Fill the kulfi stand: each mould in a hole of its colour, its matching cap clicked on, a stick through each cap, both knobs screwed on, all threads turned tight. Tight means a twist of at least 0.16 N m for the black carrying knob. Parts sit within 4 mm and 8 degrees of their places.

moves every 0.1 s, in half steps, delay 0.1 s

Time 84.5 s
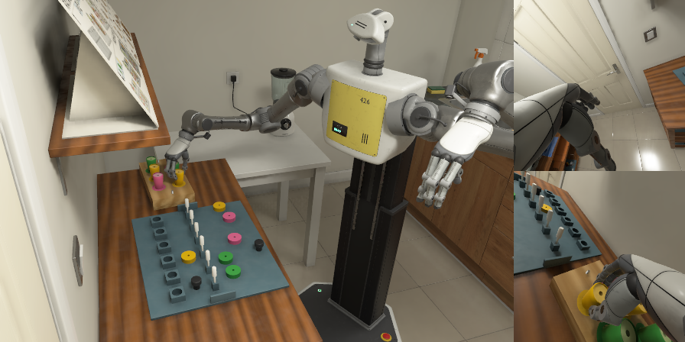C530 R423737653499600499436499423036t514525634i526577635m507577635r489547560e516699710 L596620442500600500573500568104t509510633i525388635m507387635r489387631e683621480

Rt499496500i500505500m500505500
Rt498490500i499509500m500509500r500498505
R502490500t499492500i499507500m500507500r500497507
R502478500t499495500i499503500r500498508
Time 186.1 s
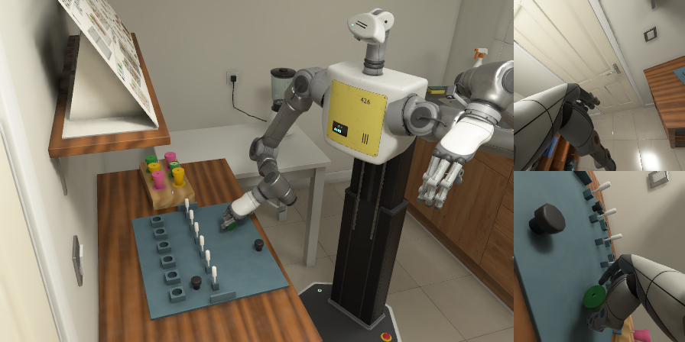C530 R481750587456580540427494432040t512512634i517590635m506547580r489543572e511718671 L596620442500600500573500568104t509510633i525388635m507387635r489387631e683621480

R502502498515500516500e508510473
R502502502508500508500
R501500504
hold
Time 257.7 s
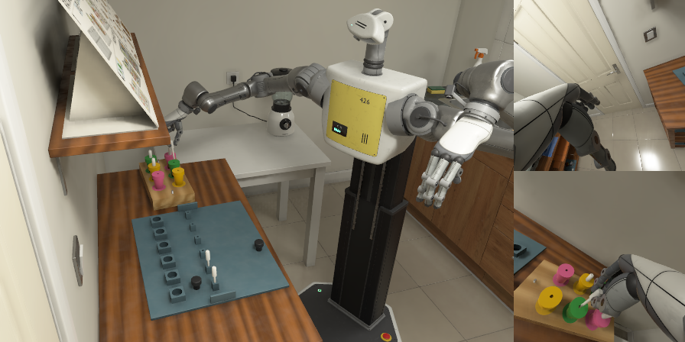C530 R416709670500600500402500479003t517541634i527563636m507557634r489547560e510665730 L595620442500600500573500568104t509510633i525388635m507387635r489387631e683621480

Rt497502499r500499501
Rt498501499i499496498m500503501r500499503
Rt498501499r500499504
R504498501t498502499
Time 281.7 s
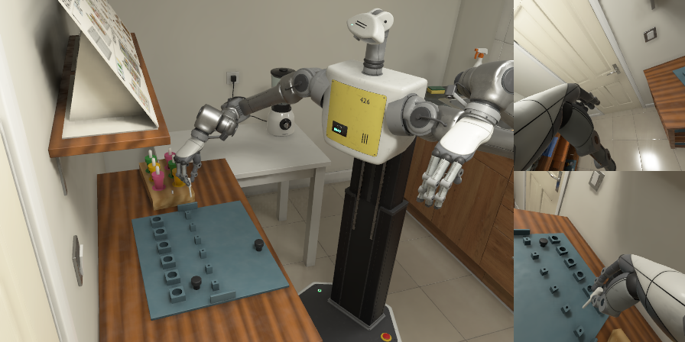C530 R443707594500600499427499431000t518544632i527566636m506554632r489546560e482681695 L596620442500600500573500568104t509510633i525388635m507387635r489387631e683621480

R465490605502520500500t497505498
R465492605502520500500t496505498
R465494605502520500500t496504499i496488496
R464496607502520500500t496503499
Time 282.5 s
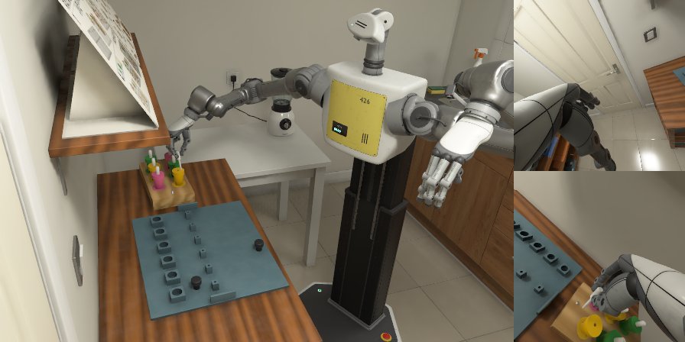C530 R427704642500600499410500457000t518544633i527565636m506555633r489546560e503670724 L596620442500600500573500568104t509510633i525388635m507387635r489387631e683621480

R482522555502510500500t496502499i497490497
R492522529502506500500t496503499
R497512512t496502499
Rt496500500i498491497
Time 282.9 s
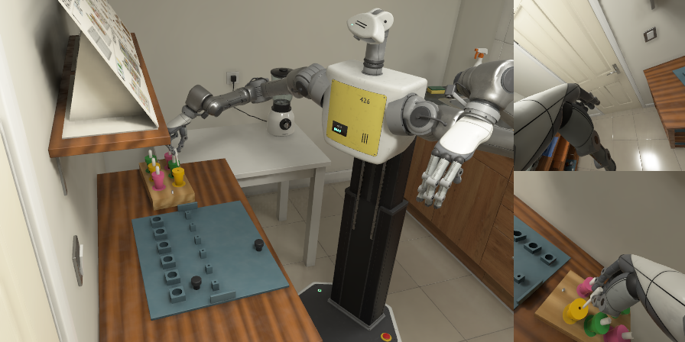C530 R423708652500600500407500463000t518544632i527566636m506555633r489546560e507671725 L596620442500600500573500568104t509510633i525388635m507387635r489387631e683621480

Rt496500500m501508503
Rt496500500
Rt496501500
Rt500503499i498493498m500503501
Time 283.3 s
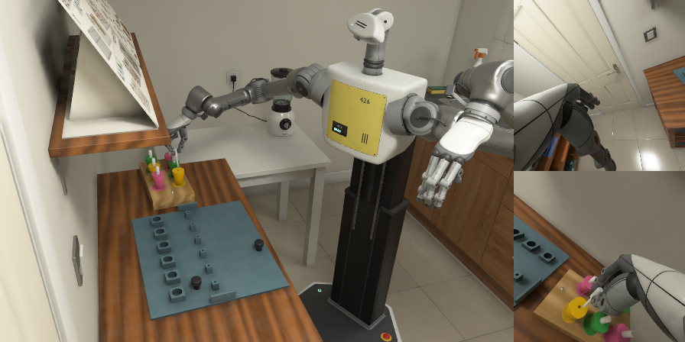C530 R423709652500600500407500463001t517543633i527566636m506556633r489546560e507671725 L596620442500600500573500568104t509510633i525388635m507387635r489387631e683621480

R502500500t500503499
R504500499t500503499
Rt499502499
Rt499502499
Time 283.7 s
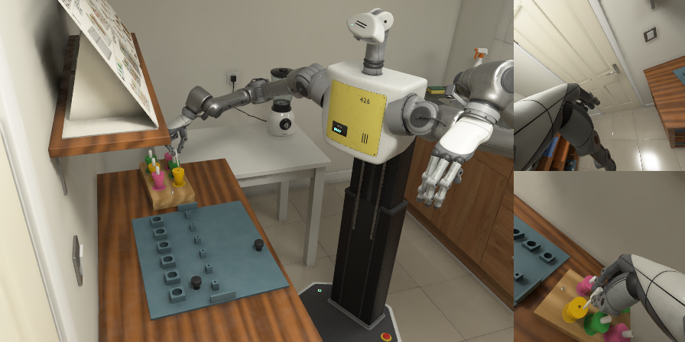C530 R423709652500600500407500463001t518544633i527566636m506556632r489546560e507671725 L596620442500600500573500568104t509510633i525388635m507387635r489387631e683621480

Rt499503499
Rt499503499
R502498502498500502500t499504499i498492498
R503500505495500503500t499503499
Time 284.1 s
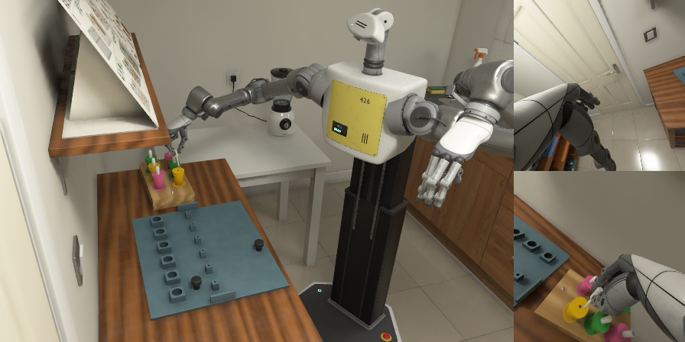C530 R423709652500600500407500463001t518544633i527566636m506556632r489546560e507671725 L596620442500600500573500568104t509510633i525388635m507387635r489387631e683621480

R505502505490500506500t499504498m501502501
R507504506488500508500t499503498
R507506506488500508500t499503499
R507506506488500508500t499503499i497492497
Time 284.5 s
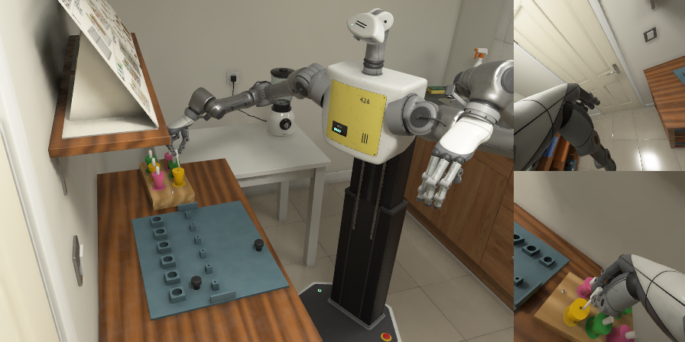C530 R424710653496600493407493463000t518544632i527565636m506555632r489546560e512675726 L596620442500600500573500568104t509510633i525388635m507387635r489387631e683621480

R507506506488500508500t499504499
R505504505490500506500t499504499m500503502
R503504505493500505500t499504499
R502506502t499504499i498491497
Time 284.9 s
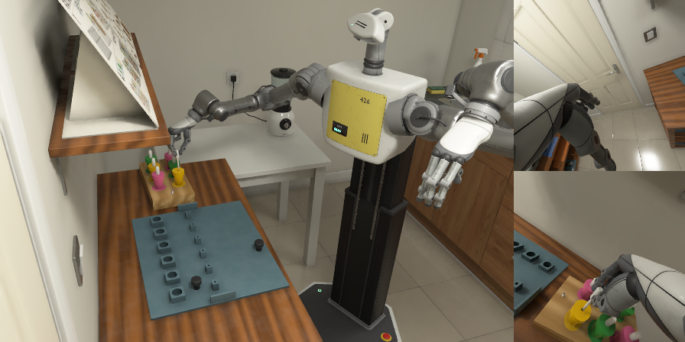C530 R424711653491598485408486464000t518544633i526566636m506555632r489546560e519680727 L596620442500600500573500568104t509510633i525388635m507387635r489387631e683621480

R502506502t499504498
R502508500t499504499
R502514500t499503499i498492498
R502520502t499503499
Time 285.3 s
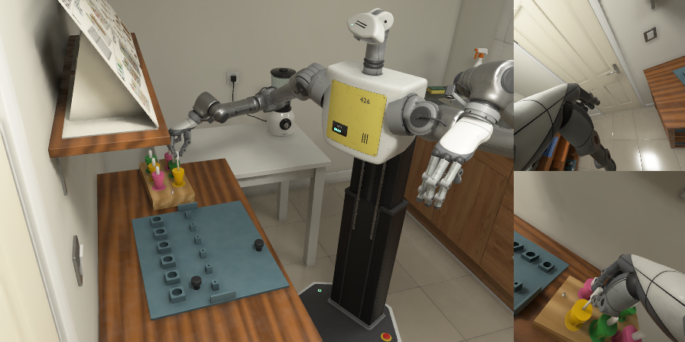C530 R424713653490598485408485464000t518544633i527565636m506555632r489546560e519681726 L596620442500600500573500568104t509510633i525388635m507387635r489387631e683621480

R502516502t499503499m501504502
R502506500t499503499i498492497
Rt499502499i498493497
Rt499501500
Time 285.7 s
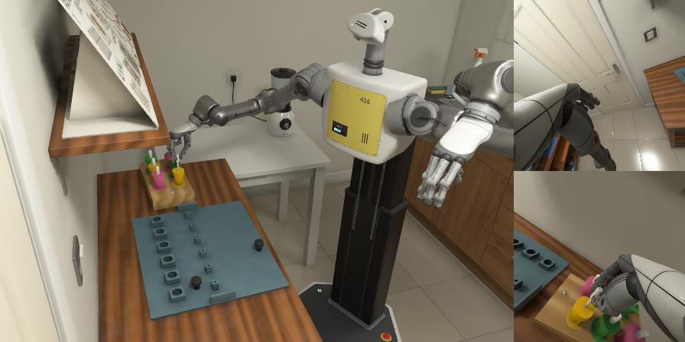C530 R424716653490598485408485464000t518544633i527566636m506555632r489546560e520683726 L596620442500600500573500568104t509510633i525388635m507387635r489387631e683621480

Rt499501500m500505502r500500501
R502500502t499503499i498492498m500504502
R502506502t499504499
R502516500t499503499
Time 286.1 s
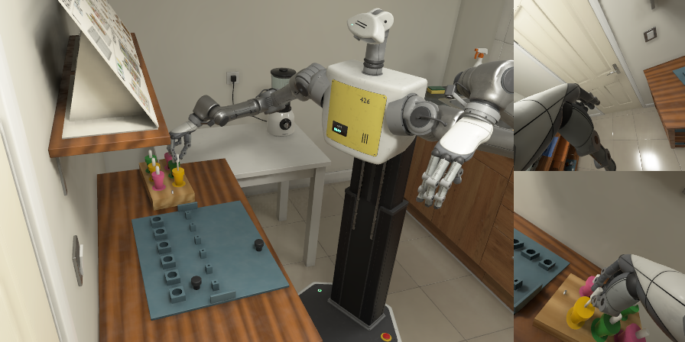C530 R424716653490598485408485464001t518544633i527566636m506555632r489546561e520683726 L596620442500600500573500568104t509510633i525388635m507387635r489387631e683621480

R502530500t499503499
R502544502t499502499i498493498
R502540502t500501499i499497499m500501500
R502528500t500499500i500501500m500501500
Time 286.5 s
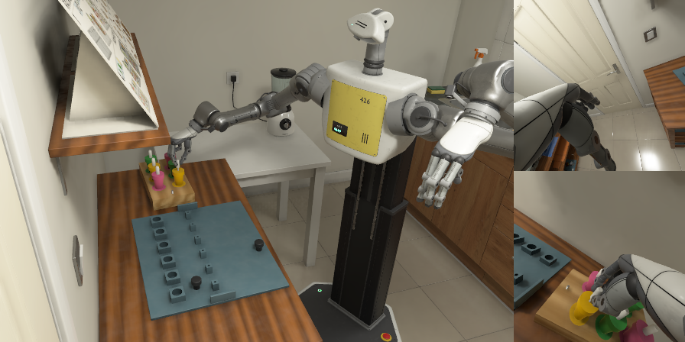C530 R424724653490598485408486464001t518544633i527566636m506555632r489546561e522686724 L596620442500600500573500568104t509510633i525388635m507387635r489387631e683621480

R502516500
Ri500501500m500502501
Rt500499500m500503501
Rt500497500i500502500m500504501
Rt499493500i499505499m500511501r500499502
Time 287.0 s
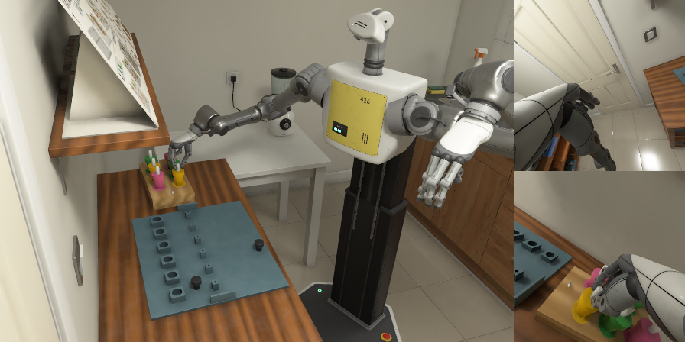C530 R424727653490598485408485464003t517543633i528568637m506556632r489546561e523689723 L596620442500600500573500568104t509510633i525388635m507387635r489387631e683621480

R502498502t498488501i499507498m501518502r500499505
R502490502t498489501i498507498m501520502r500497507
R502476500t499496501i499500499m501507502r500498507
R503464497t499496500i499500500m500501501r500499505
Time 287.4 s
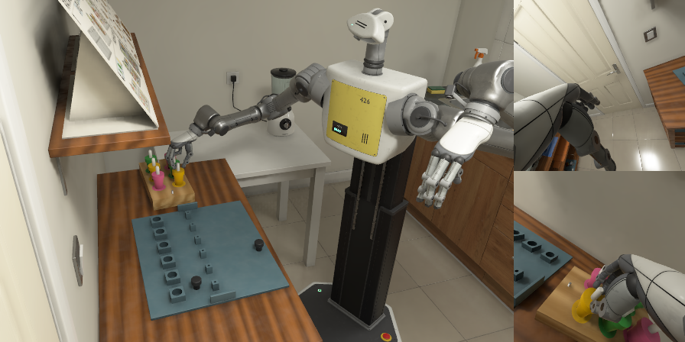C530 R424726653490598485408485464026t516532633i526575635m507573634r489545565e523688723 L596620442500600500573500568104t509510633i525388635m507387635r489387631e683621480

R504456493502498500500t499494501i500502501m500501501r500500503
R509460467504492501500t498490500i500507501m500506500r500500502
R516468436506484501500t499491500m500507500
R521480413508480500500
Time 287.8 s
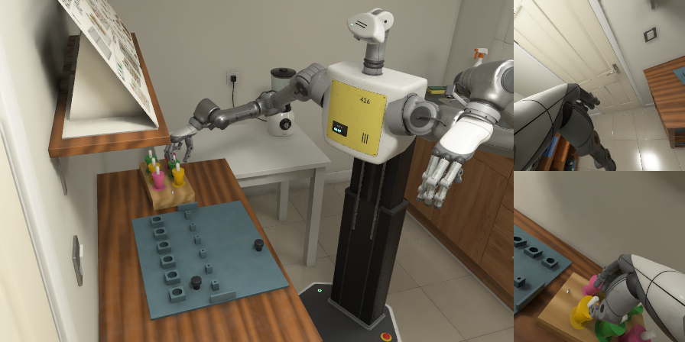C530 R425718650490599486409485462036t514525634i526578635m507577635r489544571e519685724 L596620442500600500573500568104t509510633i525388635m507387635r489387631e683621480

R524490401510478500500
R525496397510476500500
R525498395508474500500
R527500397508474500500
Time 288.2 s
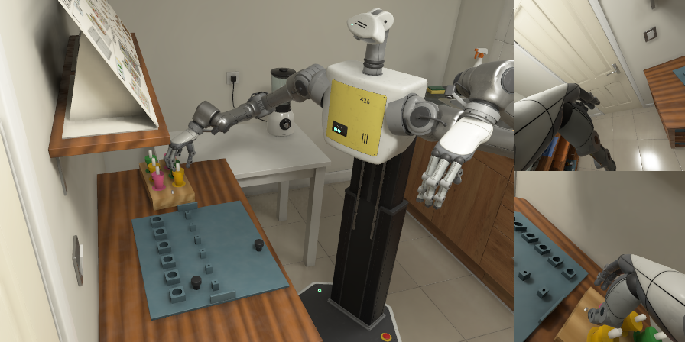C530 R430716626492599493417489445045t514520634i526581636m507582635r489543571e503685714 L596620442500600500573500568104t509510633i525388635m507387635r489387631e683621480

R527504397509476498500
R525506397509476498500
R525508397509476498500
R527510397507476497500
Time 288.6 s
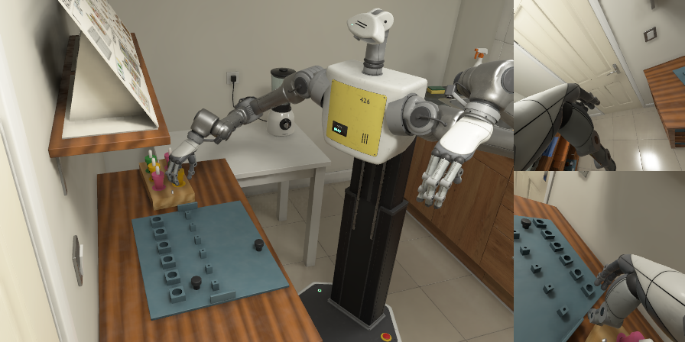C530 R435717607493600498427494432045t514520634i526581636m507582635r489543571e493686703 L596620442500600500573500568104t509510633i525388635m507387635r489387631e683621480

R527510397507476497500
R524510399509476498500
R527512397509476496500
R527514397507476495500
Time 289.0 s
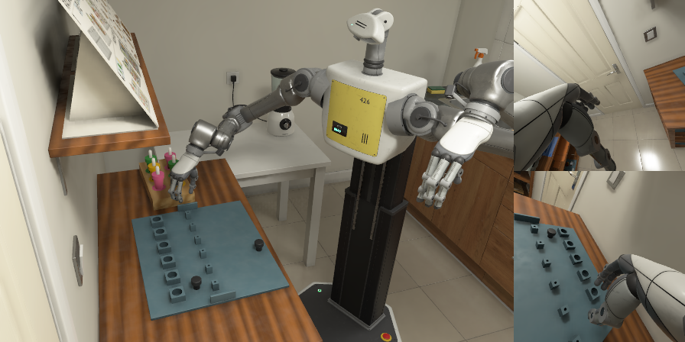C530 R440720584495600505441501420045t514520634i526581636m507582635r489543571e482689685 L596620442500600500573500568104t509510633i525388635m507387635r489387631e683621480

R524514399507476495500
R524516399507476495500
R526516399507476495500
R526518401505476495500
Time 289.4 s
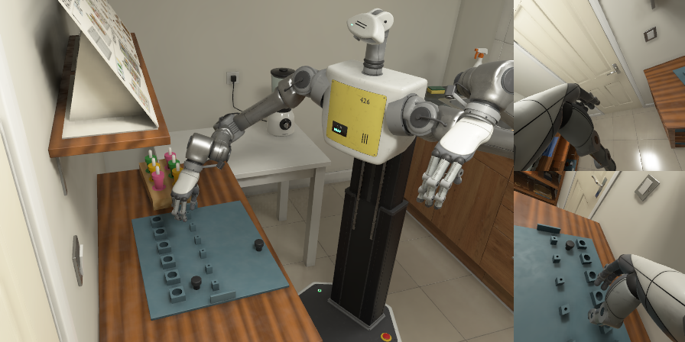C530 R445724561498599511456509411045t514520634i526581636m507582635r489543571e475691663 L596620442500600500573500568104t509510633i525388635m507387635r489387631e683621480

R524520401505478495500
R524522401507478495500
R524524401507478495500
R523528403505478495500
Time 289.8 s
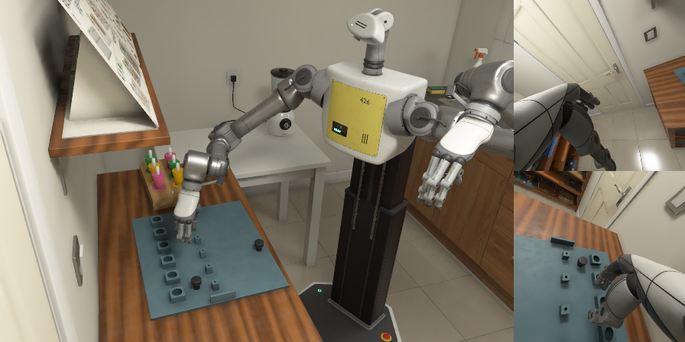C530 R451729539499598517473517405045t514520634i526581636m507582635r489543571e473689640 L596620442500600500573500568104t509510633i525388635m507387635r489387631e683621480

R523532405506478493500
R521534414503480495500
R518536426503484497500
R513534452501488496500
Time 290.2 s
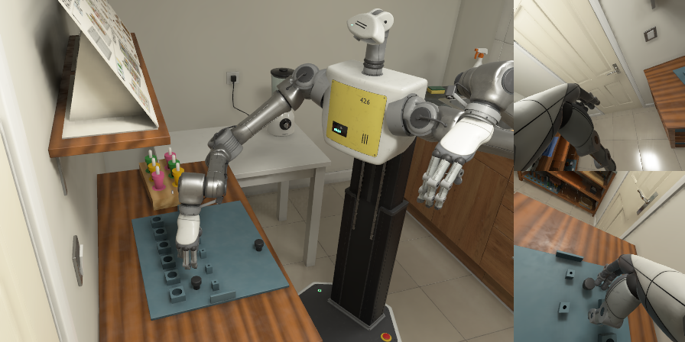C530 R455736518501597523490523403045t514520634i526581636m507582635r489543571e475686617 L596620442500600500573500568104t509510633i525388635m507387635r489387631e683621480

R507526479
R501516496
hold
R501500504
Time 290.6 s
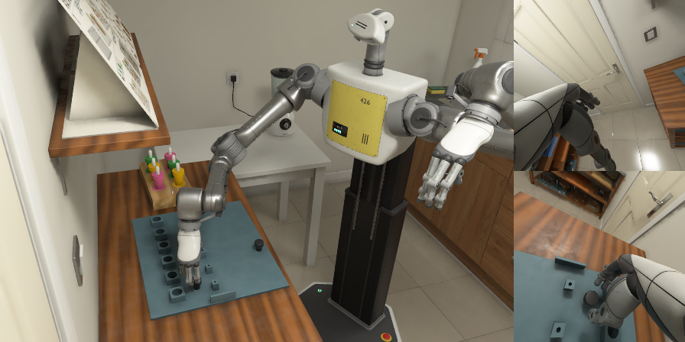C530 R457742511502597524496524403045t514520634i526581636m507582635r489543571e479685608 L596620442500600500573500568104t509510633i525388635m507387635r489387631e684621480

R501500504500500500500
hold
hold
R500504502
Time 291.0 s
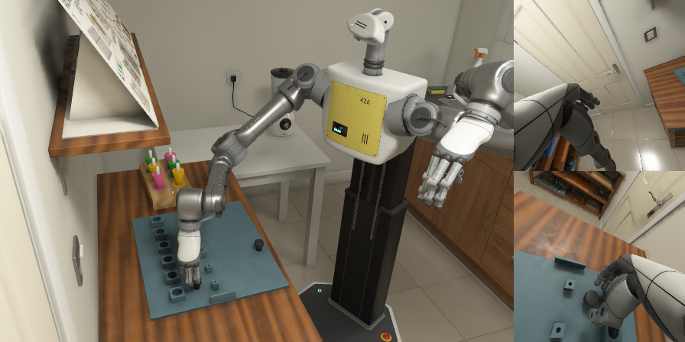C530 R457742511502597524496524403045t514520634i526581636m507582635r489543571e479685608 L596620442500600500573500568104t509510633i525388635m507387635r489387631e684621480

R499512504
R501522504
R499532504t500501500i500498500m500499500
R500528502t501505500i500495500m500496500
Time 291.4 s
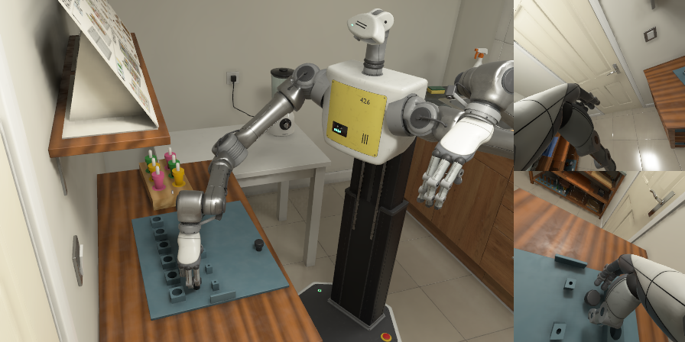C530 R457745511502597524496524403045t514520634i526581636m507582635r489543571e480686608 L596620442500600500573500568104t509510633i525388635m507387635r489387631e684621480

R500520502500500502500t501508500i500492500m500492500
R502508502t502510500i500490500m500490500
Rt502510500i500494500m500490500
R501498504t500498500i500499500m500495500
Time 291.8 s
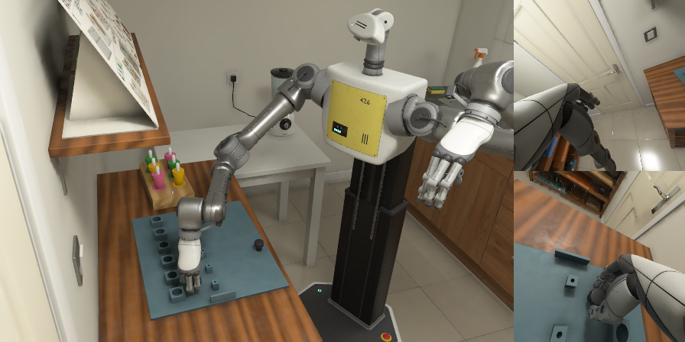C530 R457750511501597524496524403031t515527634i526574636m507574635r489543571e481687607 L596620442500600500573500568104t509510633i525388635m507387635r489387631e683621480

Rt500504499i499496499m500498499
Rt501512497i499493498m500496498r500500497
Rt501515497i499493498m500496498
Rt501515497i499492498m500494498r500500497
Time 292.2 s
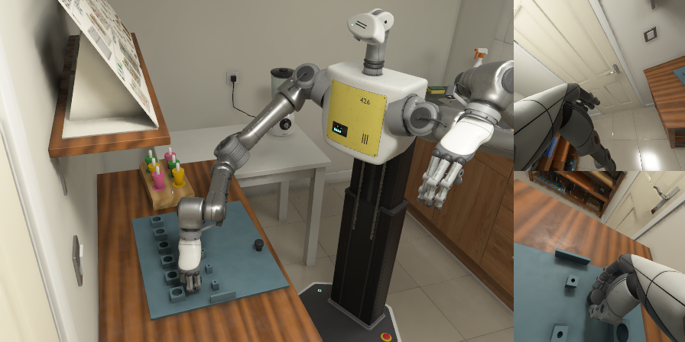C530 R457750511501597524496524403028t515527634i526571636m507572635r489543571e481687607 L596620442500600500573500568104t509510633i525388635m507387635r489387631e683621480

Rt501515497i499491498m500493498r500500497
R499488504t501515496r500500497
R499474506t501515496r500500497
R492460527500498500500t501516496m499493497r500501497
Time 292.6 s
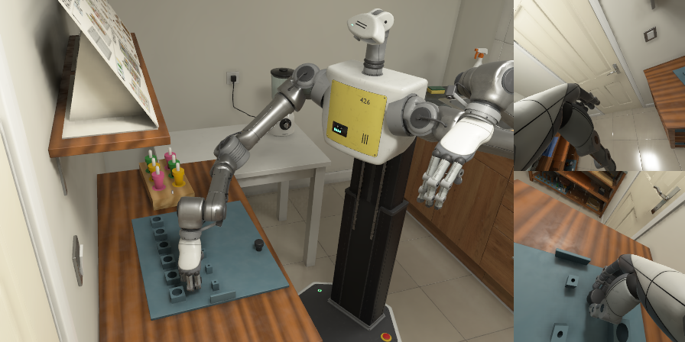C530 R457749511501597524495524403027t515528634i526571636m507572636r489544566e481687607 L596620442500600500573500568104t509510633i525388635m507387635r489387631e683621480

R484452556500496500500t501516496m499492497r500501497
R476452581500494498500t501518495i498489497m499491496r500501497
R470456598500494498500t502519494r500501497
R467462605500494498500t502519495
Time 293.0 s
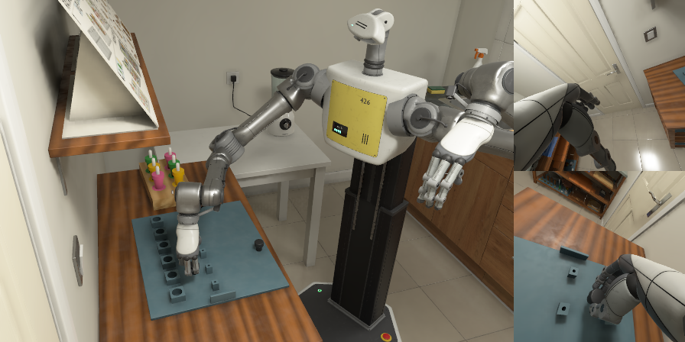C530 R454740521500597524498524403026t515529634i526571636m506572635r489545563e475686618 L596620442500600501573500568104t509510633i525388635m507387635r489387631e683621480

R466468607500492498500t501519495r500501499
R468472608500492498500t501519495i498489497r500501499
R466474607502494498500t501519495
R466478609502494498500t501519495
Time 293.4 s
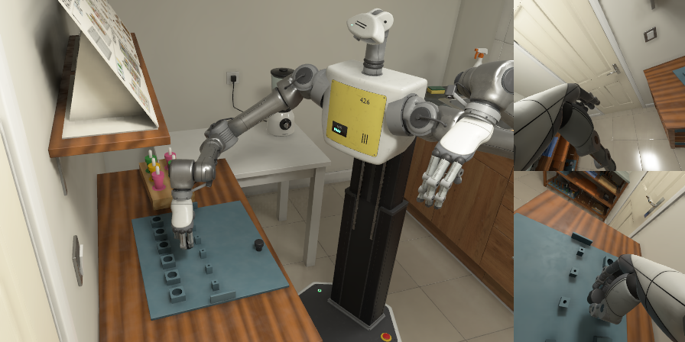C530 R446732546498597523504523403026t515529634i526571636m506571635r489546560e468684645 L596620442500600500573500568104t509510633i525388635m507387635r489387631e684621480

R465480611502492498500t501519495
R465480611500492498500t501519495
R465480611500492498500t501519495
R465484611502494498500t501519495
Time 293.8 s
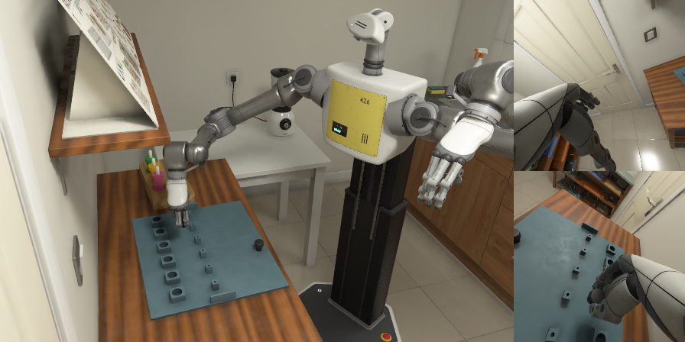C530 R440728566497597523508523403026t515529634i526571636m506571635r489546560e467680660 L596620442500600500573500568104t509510633i525388635m507387635r489387631e683621480

R465486611502494498500t501519495
R466488609500492498500t501519495
R466488609500492498500t501519495
R465490611502494498500t501519495
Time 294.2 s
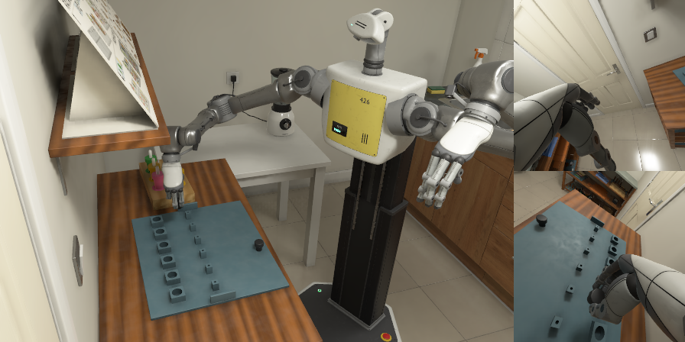C530 R433725589496597523514523404026t515529634i526571636m506571635r489546560e468672679 L596620442500600500573500568104t509510633i525388635m507387635r489387631e683621480

R468494610502494500500t501519495
R468498610500494500500t501519495
R466500609500492498500t501519495
R469508602502492498500t501519495
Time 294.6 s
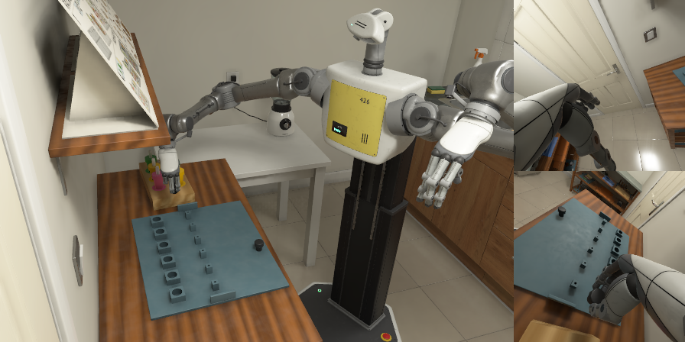C530 R425724613495597523519523405026t515529634i526571636m506571635r489546560e472664694 L596620442500600500573500568104t509510633i525388635m507387635r489387631e683621480

R472516590502494500500t501519495
R480522563t501519495
R490522535t500519495
R499514514t500519495
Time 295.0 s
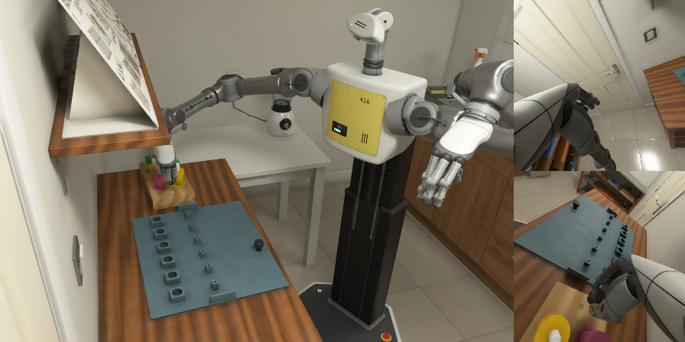C530 R419727631494597523523523406026t515529634i526571636m506571635r489546560e476660701 L596620442500600500573500568104t509510633i525388635m507387635r489387631e683621480

Rt500519495
Rt500519495
Rt500519495
R502498500t500519495
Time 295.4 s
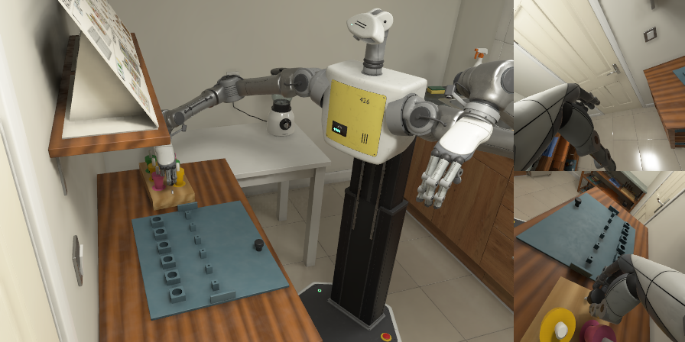C530 R419729633494597523523524406026t515529634i526571636m506571635r489546560e476660702 L596620442500600500573500568104t509510633i525388635m507387635r489387631e683621480

R502504500498498500500t500519495
R502512500497500497500t500519495
R504518501495500495500t500519495
R503522503493500494500t500519495
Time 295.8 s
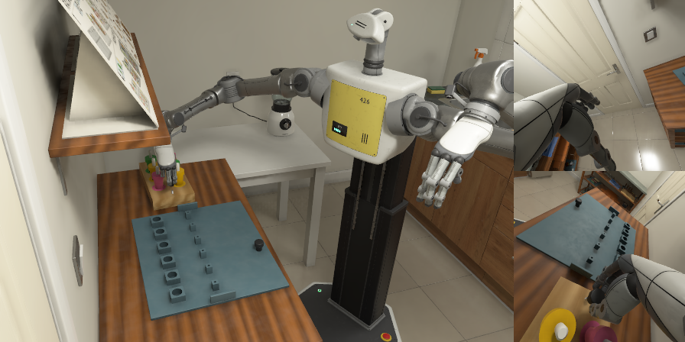C530 R419731633495597522524523405026t515529634i526571636m506571635r489546560e476661701 L596620442500600500573500568104t509510633i525388635m507387635r489387631e683621480

R502524502495500497500t500519495
R502522500t500519495
R504518501t500519495
R502514502500502500500t500519495
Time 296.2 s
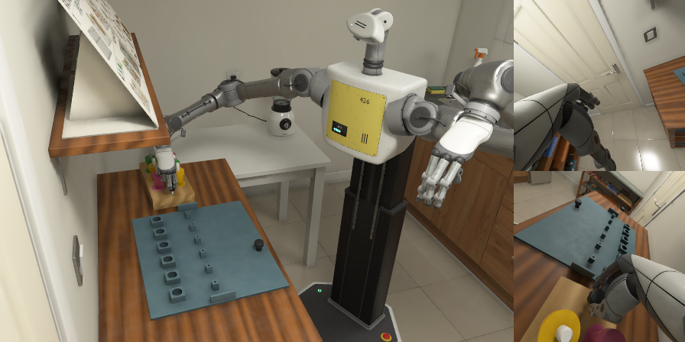C530 R419736633498598519524518405026t515529634i526571636m506571635r489546560e477665700 L596620442500600500573500568104t509510633i525388635m507387635r489387631e683621480

R502508502500514500500t500519495
R502502500500530500500t500519495
R500500502500552500500t500519495
R500500502500572502500t500519495
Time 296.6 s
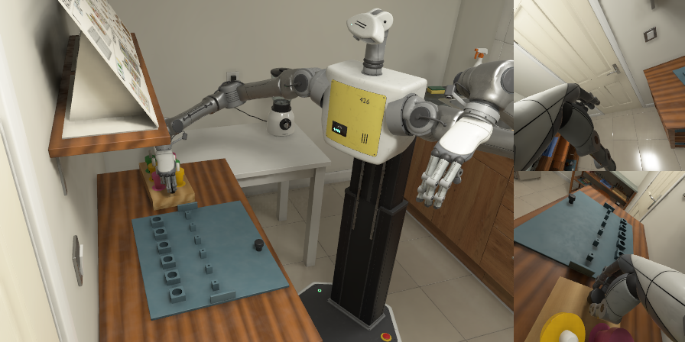C530 R419738633500598519514519403026t515529634i526571636m506572635r489546560e478666701 L595620442500600500573500568104t509510633i525388635m507387635r489387631e683621480

R499498504500584502500t499519495
R499500504498586502500t499519495
R499500504498586502500t499518495
R501500504500586500500t499519495
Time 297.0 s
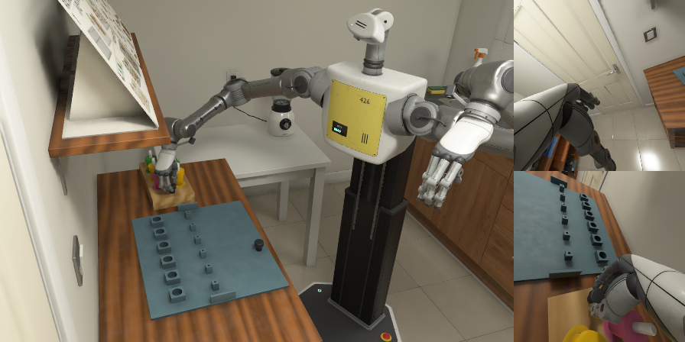C530 R419738633511598516458519411026t515529634i526571636m506572635r489546560e484666708 L596620442500600500573500568104t509510633i525388635m507387635r489387631e683621480

R502500502500572500500t499519495
R502500502500552502500t499518495
R502500502500528502500t499519494
Rt499519494
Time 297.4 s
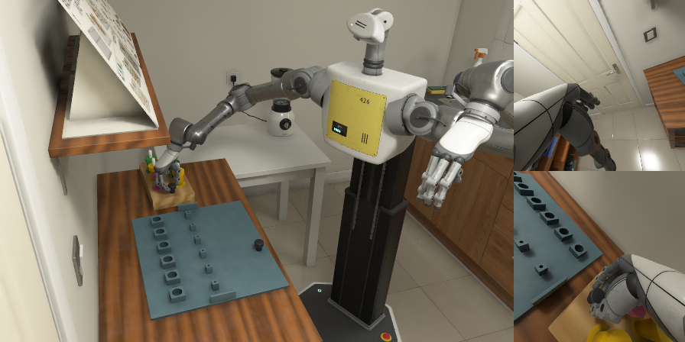C530 R419738633517598508419518444026t515529634i526571636m506572635r489546560e489673709 L596620442500600500573500568104t509510633i525388635m507387635r489387631e683621480

Rt499518495
Rt499518495m501491497
Rt499516495i498490497m501492497
R502498500505500497500t499507499i499496499m500497499
R502498498512498492500t500499500i500501500m499500500
